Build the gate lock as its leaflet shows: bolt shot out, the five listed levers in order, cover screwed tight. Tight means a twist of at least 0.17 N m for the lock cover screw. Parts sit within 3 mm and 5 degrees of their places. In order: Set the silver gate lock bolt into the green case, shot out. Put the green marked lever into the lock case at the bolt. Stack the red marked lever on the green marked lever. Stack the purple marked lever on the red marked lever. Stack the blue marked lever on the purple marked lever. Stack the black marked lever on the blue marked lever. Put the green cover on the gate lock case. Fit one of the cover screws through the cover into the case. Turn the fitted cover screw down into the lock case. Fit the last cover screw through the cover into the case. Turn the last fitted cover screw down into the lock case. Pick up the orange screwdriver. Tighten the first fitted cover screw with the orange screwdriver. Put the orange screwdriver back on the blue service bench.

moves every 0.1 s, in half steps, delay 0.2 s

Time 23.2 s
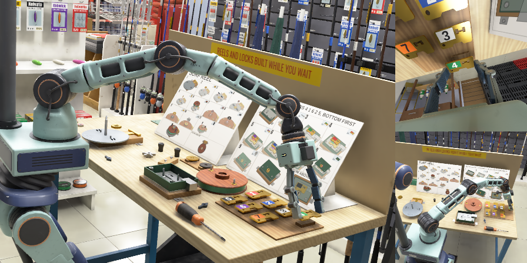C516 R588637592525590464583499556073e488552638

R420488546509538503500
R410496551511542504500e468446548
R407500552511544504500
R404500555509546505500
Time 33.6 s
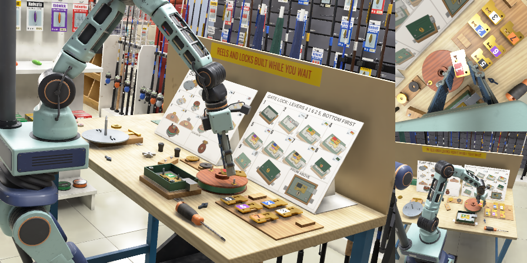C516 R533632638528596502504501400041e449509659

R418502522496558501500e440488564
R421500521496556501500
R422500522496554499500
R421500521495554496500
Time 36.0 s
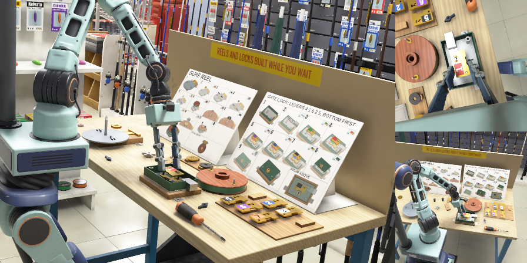C516 R492639648520593470419499442041e420512694

R500508500
R500508500
R500510500
R500510500
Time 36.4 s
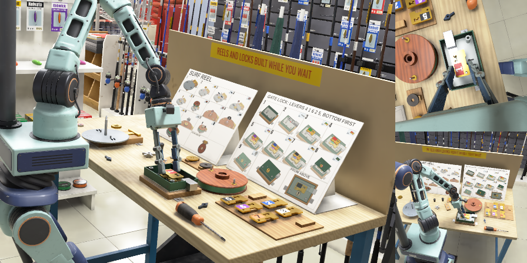C516 R492641648520593470419499441041e422512694

R500508500
R500506500
hold
R500500500
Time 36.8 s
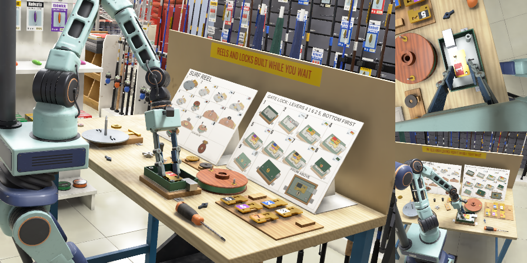C516 R492642648520593470419499441041e424513695

hold
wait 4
R500500500500500500510
R500500500500500500507
hold
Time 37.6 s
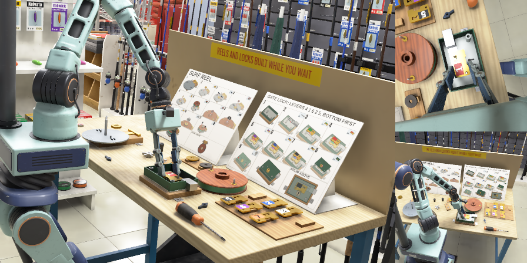C516 R492642648520593470419499441047e424513694

hold
R500498500
R500488500
R500474500
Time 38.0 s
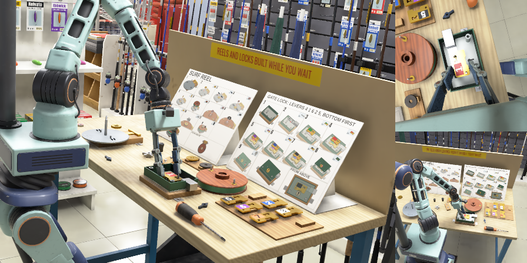C516 R492642648520593470419499441048e424513694

R503458499502498501500
R509444493501492503500
R526450480502480505500
R544470467504466508500
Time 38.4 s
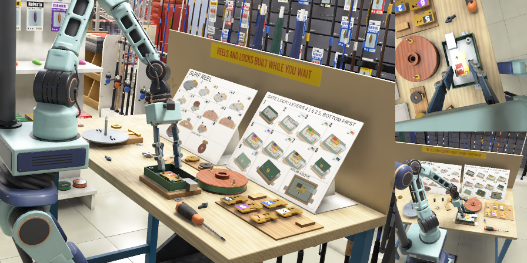C516 R493634647521594472421499439048e417509691

R559488453504456508500e555478428
R565498449504450508500e566492438
R564502450502448507500e569500448
R564502450502448505500e566504451
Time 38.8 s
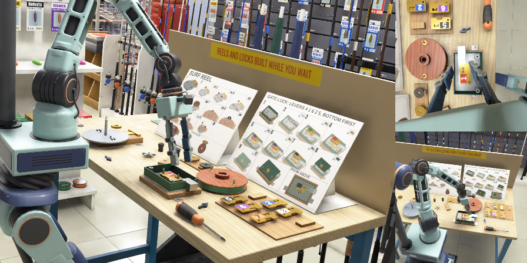C516 R504630639522596482443498418048e428505676

R562502450504448501500e564508446
R563504448504448499500
R565504447504446499500
R570502444503442497500
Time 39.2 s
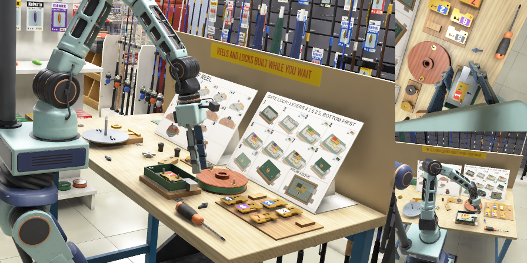C516 R520631627525597496484500401048e442506665

R573502443504440495500
R573504443503440492500
R573506443503440491500e562540433
R568508445502444488500
